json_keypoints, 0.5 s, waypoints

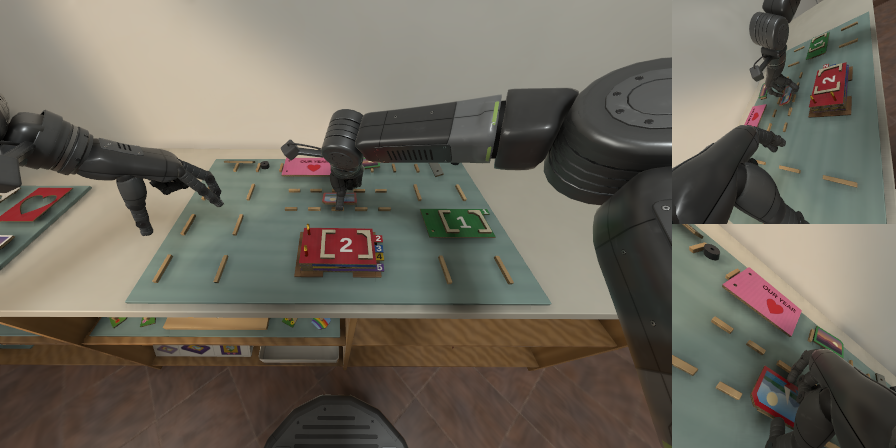R 616 -8 28, -12 -1 -99, 99 -6 -12, 31, tips 16 16 108, 16 79 109, 6 44 64, -10 42 58, -22 41 52. L 457 263 146, 0 0 -100, -64 77 0, 96, tips 15 10 124, 24 -103 125, 6 -104 125, -10 -40 66, -21 -39 59. Base. Head 0 36. Camera 190 2 420, 66 0 -75, 0 -100 0
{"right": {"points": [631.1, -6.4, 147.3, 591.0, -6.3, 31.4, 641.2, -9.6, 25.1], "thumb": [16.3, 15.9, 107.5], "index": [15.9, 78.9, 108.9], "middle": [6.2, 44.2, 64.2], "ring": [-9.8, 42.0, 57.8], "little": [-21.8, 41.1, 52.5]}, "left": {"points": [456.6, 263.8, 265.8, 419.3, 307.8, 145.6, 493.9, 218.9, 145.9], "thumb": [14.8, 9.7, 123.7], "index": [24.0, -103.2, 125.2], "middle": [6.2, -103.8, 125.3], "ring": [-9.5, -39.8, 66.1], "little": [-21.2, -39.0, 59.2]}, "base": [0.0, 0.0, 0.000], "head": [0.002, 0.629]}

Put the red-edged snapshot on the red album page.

{"right": {"points": [603.2, -2.3, 168.4, 575.1, -17.6, 51.4, 606.6, -1.8, 47.1], "thumb": [16.6, 19.8, 107.6], "index": [16.5, 74.3, 107.8], "middle": [6.2, 44.3, 64.0], "ring": [-9.9, 41.5, 58.3], "little": [-21.2, 40.3, 53.0]}, "left": {"points": [456.5, 263.6, 265.9, 419.3, 307.4, 145.8, 493.6, 218.9, 146.0], "index": [24.1, -103.4, 125.4], "middle": [6.1, -103.7, 125.2], "ring": [-9.6, -39.9, 66.3], "little": [-20.9, -38.9, 58.9]}, "base": [0.0, -0.2, 0.000]}
